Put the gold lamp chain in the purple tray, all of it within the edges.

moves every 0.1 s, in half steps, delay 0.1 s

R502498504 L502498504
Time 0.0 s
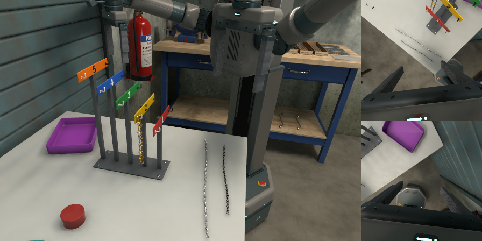C529 R441569504500600501442500581128e432515588 L538555408500600501441499581128e621481429

L508496498501498502500
L520494490500496504495
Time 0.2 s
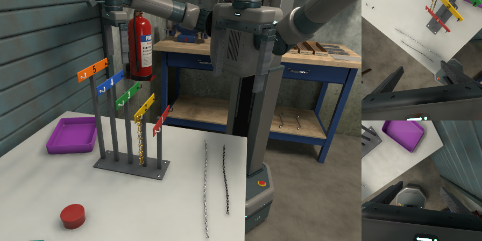C529 R441569504500600501442500581128e432515588 L538555408500600501441499581128e621481429

L540492473500494509500
R501498502 L561488458500490513496
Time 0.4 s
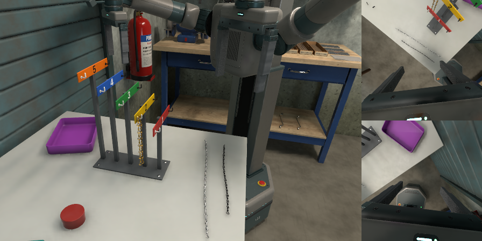C529 R441569505500600501442500581128e432515588 L540554407498600501440498580123e623482429

L583486442499486516500
L595486431501484520495
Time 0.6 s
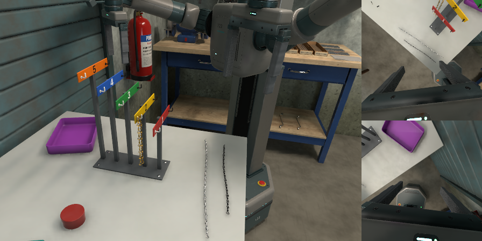C529 R441569505500600501442500581128e432515588 L545553403494600501438495578119e629485428

L604494427502484521500
L606508426504484525494
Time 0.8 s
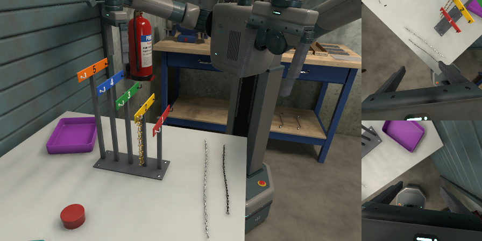C529 R441569504500600501442500581128e432515588 L554552396487599501435491575114e639491428

L598526432505486527500
L586540440506490526500
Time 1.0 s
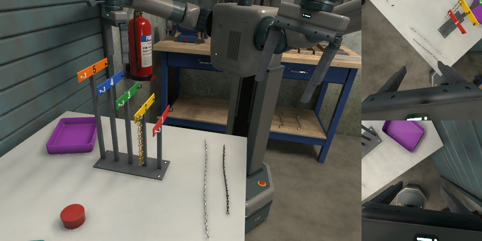C529 R441569504500600501442500581128e432515588 L561553392482598501433487573108e649501427

L572550448506492524491
L551560459507496523500
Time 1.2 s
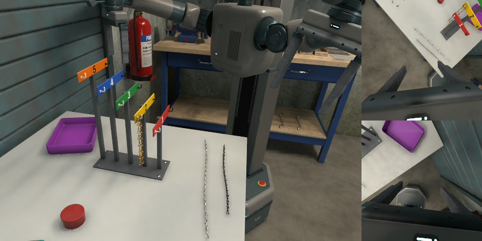C529 R441569504500600501442500581128e432515588 L570557385471596502432478570099e657515426

Re500504496 L530568467508500525500e484712472
L513576473510504524493e471684483
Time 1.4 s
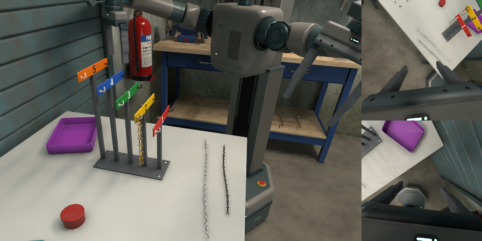C529 R441569504500600501442500581128e432515588 L575562381464593504433471569099e660533423

L492592479508510525500e485632501
L466602486507518528493e493590508
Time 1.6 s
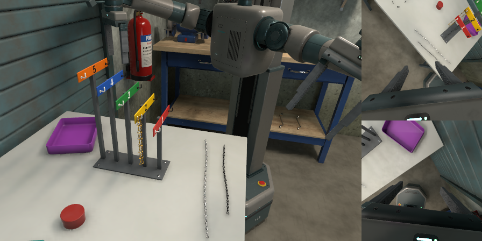C529 R441569504500600501442500581128e432515588 L575567379458591507436465569092e657551421

L435600495505524527500
L411586502504528525494
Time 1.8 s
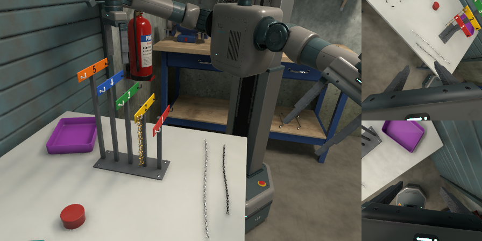C529 R441569504500600501442500581128e432515588 L571578377450586512445457571085e656561422

L398566511499526521500e466520486
L395548515497526520500e444532477
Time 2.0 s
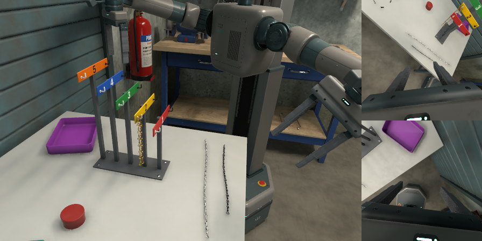C529 R441569504500600501442500581128e432515588 L564585377445582518454453575079e655563422

L393532518493526517494e421550473
L387516519489528514500
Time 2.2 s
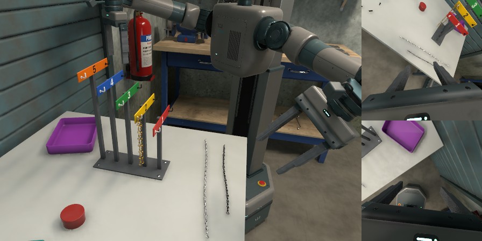C529 R441569504500600501442500581128e432515588 L555590378442579521462451579073e652565420

L378502524486530512495
L370488528485532510500
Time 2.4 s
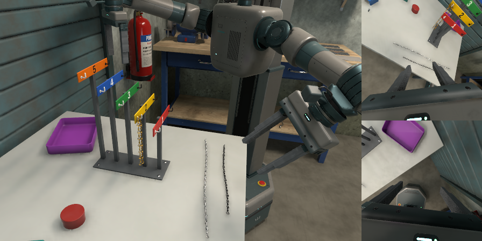C529 R441569504500600501442500581128e432515588 L545591379441577524471452583068e645570418

L369476528482534509495
L370462528477536507500
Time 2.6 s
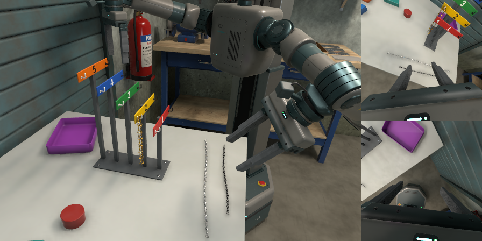C529 R441569504500600501442500581128e432515588 L534590381442577526481455587063e634574415

L376450525471536506495
L380442525468534503500
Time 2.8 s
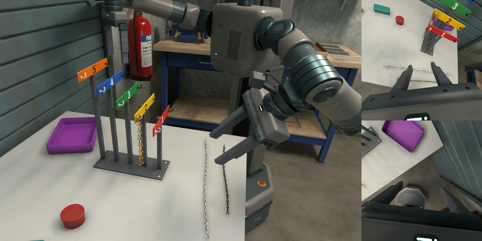C529 R441569504500600501442500581128e432515588 L523588383443578528491461592058e622576412

L388436523465532502495
L399434522462530501500
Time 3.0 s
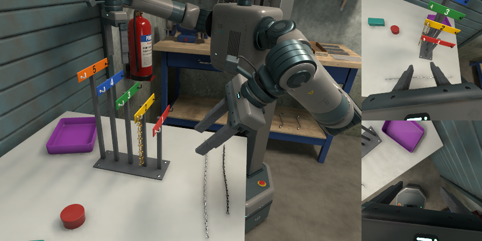C529 R441569504500600501442500581128e432515588 L512583385445580526501470595053e611574410

L412436517462526499497e406448492
L425440516463524498500e419446494
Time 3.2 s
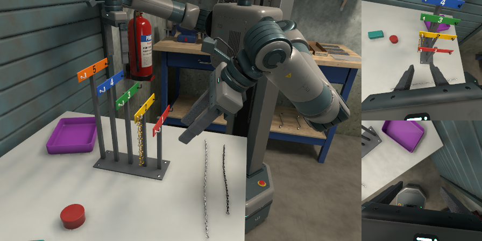C529 R441569504500600501442500581128e432515588 L506579386447582523508478597053e601571409

L437446512468520498500e431448497
L452458511475516499500e448462499
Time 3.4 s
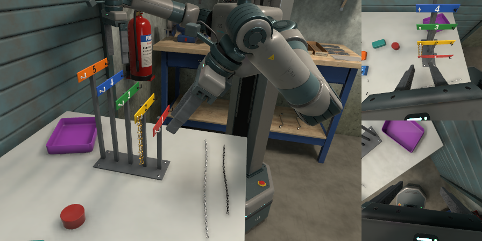C529 R441569504500600501442500581128e432515588 L497573388450585517517491598050e594566409

L468470507484510499500e466468499
hold
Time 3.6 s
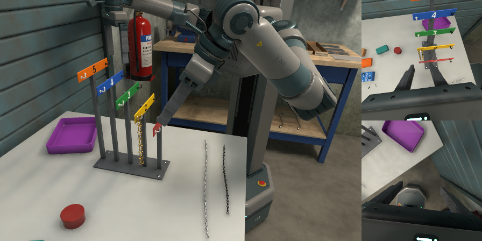C529 R441569504500600501442500581128e432515588 L493569388451586513522498598050e589562408

L495490503496502500497
L499496503498500501497
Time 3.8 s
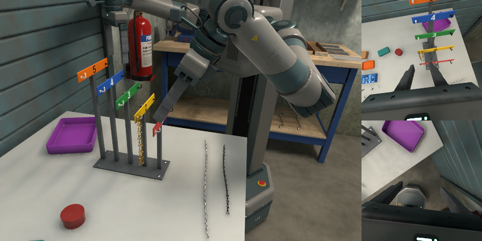C529 R441569504500600501442500581128e432515588 L492568388452587512523500597050e587560408

hold
hold
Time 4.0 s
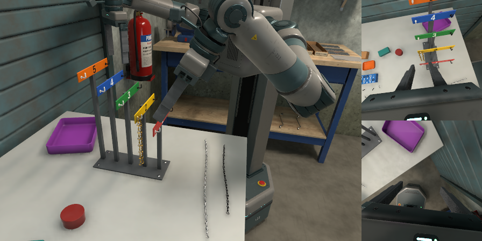C529 R441569504500600501442500581128e432515588 L492568388451587511523500597047e587560408

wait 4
L501496506
hold
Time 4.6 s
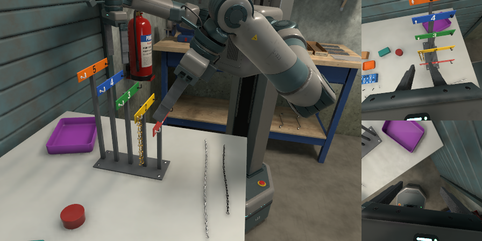C529 R441569504500600501442500581128e432515588 L492568388451587511523500597047e587560408

hold
hold
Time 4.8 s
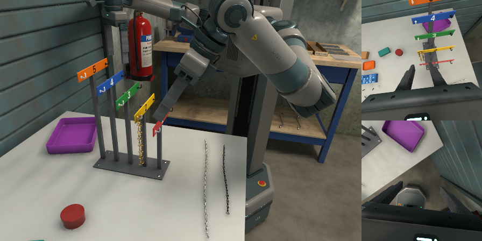C529 R441569504500600501442500581128e432515588 L492568389451587511523500597047e588560408

L490506507
L479516511
L465530515
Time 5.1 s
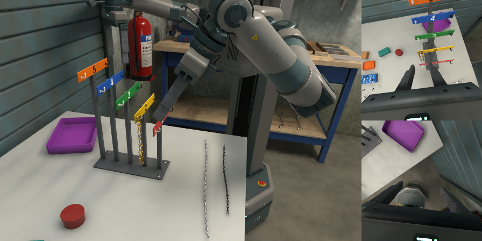C529 R441569504500600501442500581128e432515588 L492568389451587511523500597047e587560408

L459538516
L461544515500502500500
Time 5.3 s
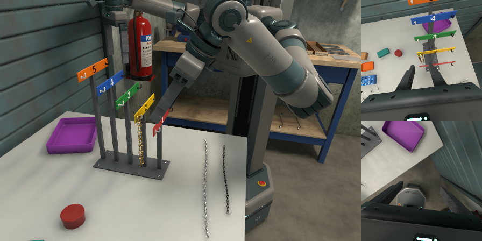C529 R441569504500600501442500581128e432515588 L489570389451587511523500597047e586561409

L466544513
L471546510
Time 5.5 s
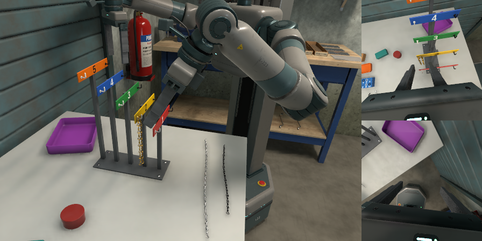C529 R441569504500600501442500581128e432515588 L486573390451587512523500597047e584563409

L471546510
L473542509
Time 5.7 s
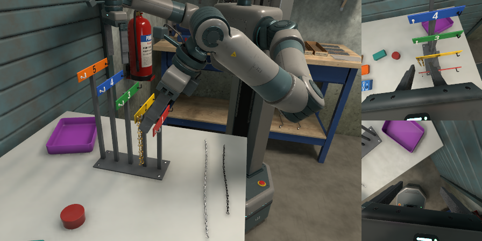C529 R441569504500600501442500581128e432515588 L482578391451587512524500597047e582565410

L478536509
L488522506
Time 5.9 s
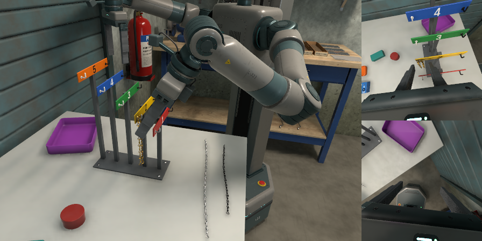C529 R441569504500600501442500581128e432515588 L480583392451587512524500597047e581567411

L496510504
L499500503
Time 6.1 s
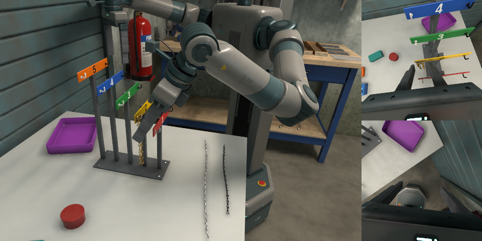C529 R441569504500600501442500581128e432515588 L478585392452587512524500597047e580569411

L499498503500500500497
hold
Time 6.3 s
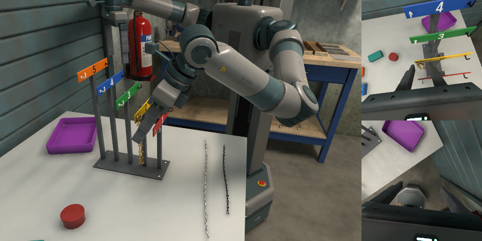C529 R441569504500600501442500581128e432515588 L478586392451587512524500597047e580569411

L499496503500500500497
L502496504
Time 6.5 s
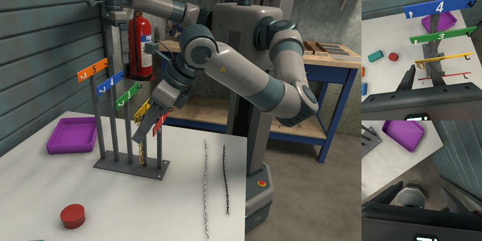C529 R441569504500600501442500581128e432515588 L478586392451587512524500597044e580569411

L502496504500500500497
hold
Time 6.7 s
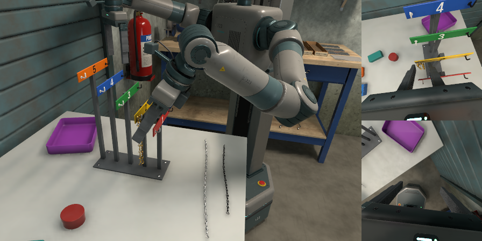C529 R441569504500600501442500581128e432515588 L478586392451587512524500597041e580569411

L501498502500500500497
hold
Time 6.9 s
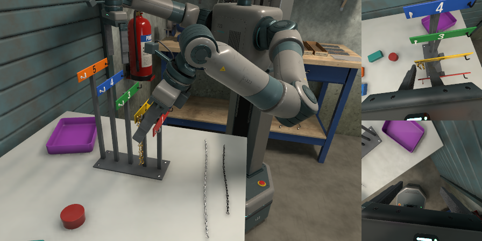C529 R441569504500600501442500581128e432515588 L478586392451587512524499597038e580569411

L501498502498500501497
hold
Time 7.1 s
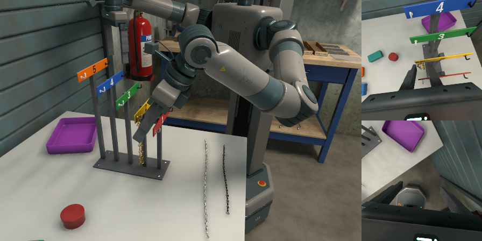C529 R441569504500600501442500581128e432515588 L478586392451587512524499597035e580569411

L502496504499500498497
hold
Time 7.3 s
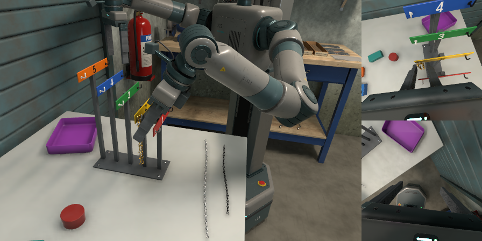C529 R441569504500600501442500581128e432515588 L478586392451587512524500597032e580569411

L500496504500500500497
hold
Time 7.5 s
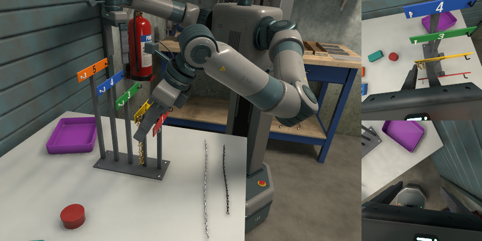C529 R441569504500600501442500581128e432515588 L478586392452587512524500597029e580569411

L501498502500500500497
hold
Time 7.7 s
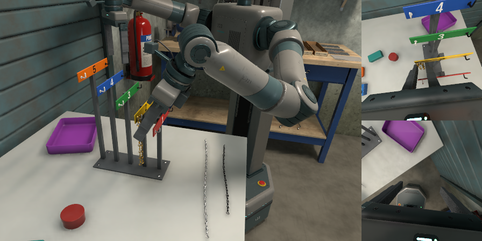C529 R441569504500600501442500581128e432515588 L478586392452587512524500597026e580569411

L499498503500500500497
L500498504
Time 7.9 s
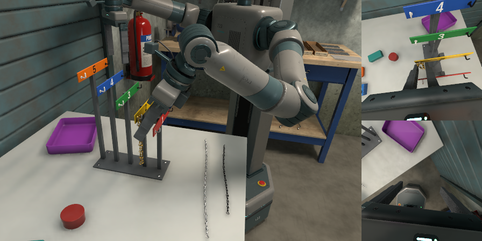C529 R441569504500600501442500581128e432515588 L478586392452587512524500597023e580569411

L502498504500500500497
hold
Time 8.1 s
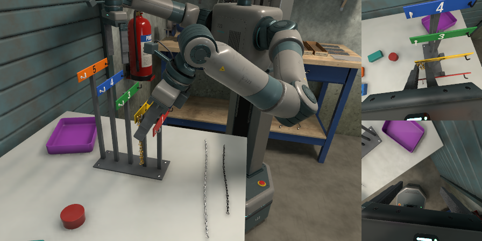C529 R441569504500600501442500581128e432515588 L478586392452587512524500597020e580569411

L501496502500500500497
hold
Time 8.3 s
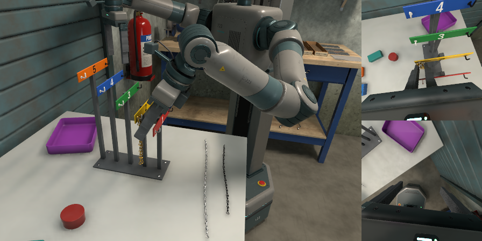C529 R441569504500600501442500581128e432515588 L478586392452587512524500597017e580569411

L499496503498500501497
hold
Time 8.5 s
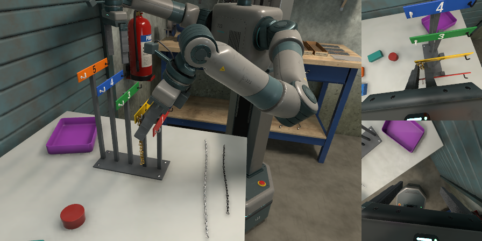C529 R441569504500600501442500581128e432515588 L478586392452587512524499597016e580569411

L502498504500500500497
L502498504500500500497
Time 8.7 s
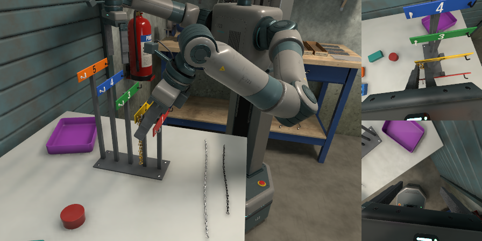C529 R441569504500600501442500581128e432515588 L478586392452587512524500597016e580569411

L502498504500500500497
L502498504500500500497
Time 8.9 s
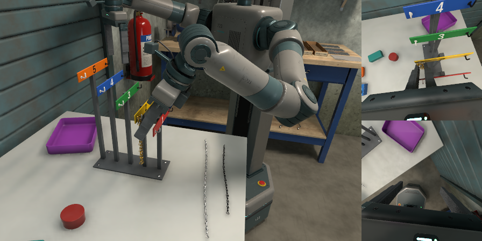C529 R441569504500600501442500581128e432515588 L478586392452587512524500597016e580569411

L501496502500500500497
L501496502500500500497
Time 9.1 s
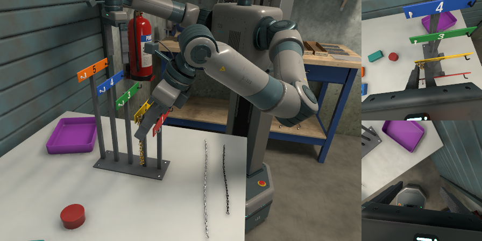C529 R441569504500600501442500581128e432515588 L478586392452587512524500597016e580569411

L499496503500500500497
L500498504500500500497
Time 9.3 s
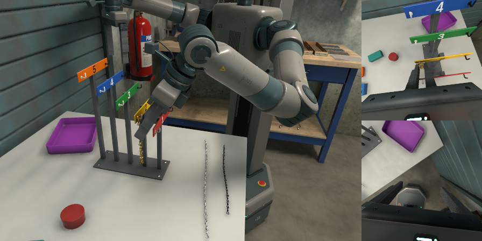C529 R441569504500600501442500581128e432515588 L478586392452587512524500597016e580569411

L500498504500500500497
L504492503500500500497
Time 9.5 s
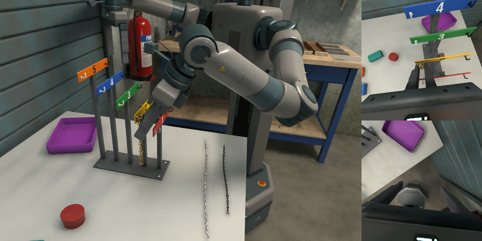C529 R441569504500600501442500581128e432515588 L478586392452587512523500597016e580569411

L509482500498500501497
L515472499
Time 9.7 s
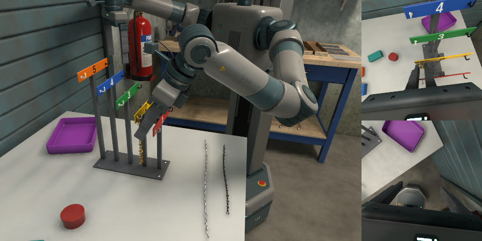C529 R441569504500600501442500581128e432515588 L478585392452587512523500597016e580569411

L519464497500500500497
L520462499500500500497
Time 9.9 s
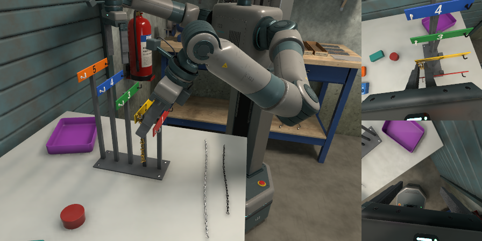C529 R441569504500600501442500581128e432515588 L479583392451587511523500597016e581568411

L519460497
L518458500
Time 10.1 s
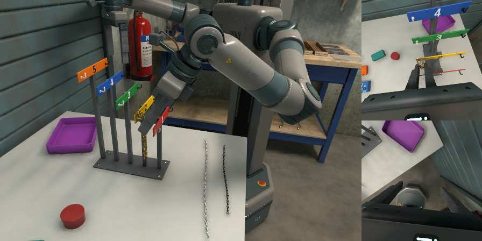C529 R441569504500600501442500581128e432515588 L481580391451587512523500597016e581567410

L515454499500500500497
L512444501500500500497
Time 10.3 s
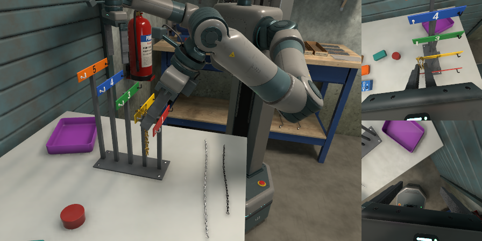C529 R441569504500600501442500581128e432515588 L483577391451587512523500597016e582565410

L505428502500500500497
L502412504500500500497
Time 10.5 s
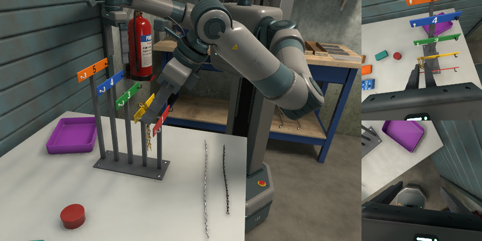C529 R441569504500600501442500581128e432515588 L483572391451587512523500597016e582563410

L500402504500500500497e478424496
L502400504500500500497e487416496
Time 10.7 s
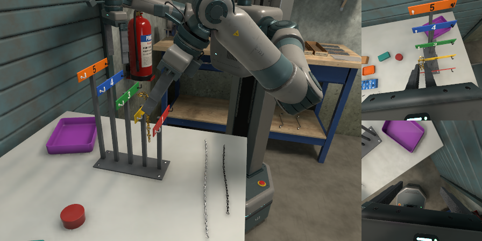C529 R441569504500600501442500581128e432515588 L483565391451587512523500597016e580559409

L504400503500500500497e491410496
L504414503e489424501
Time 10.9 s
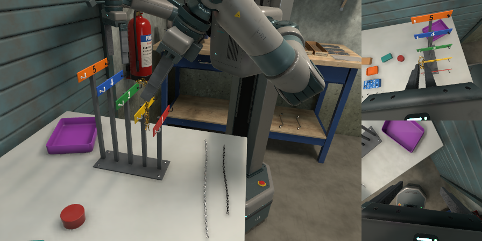C529 R441569504500600501442500581128e432515588 L483556391451587512524500597016e579552409

L501434502
L499458503
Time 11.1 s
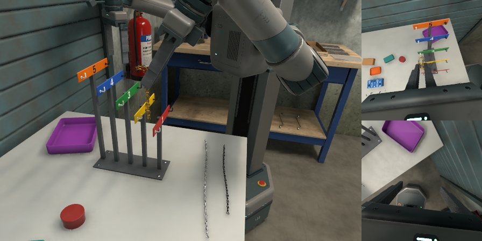C529 R441569504500600501442500581128e432515588 L484549391452587512524500597016e578545409

hold
hold
